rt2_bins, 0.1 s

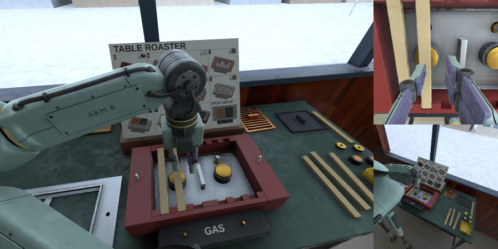R 500 -49 115, 0 0 -100, 0 -100 0, 29. Base. Camera 239 -14 478, 75 -13 -65, -17 -99 0

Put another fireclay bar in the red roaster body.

0 125 107 129 128 128 128 186 128 128 128
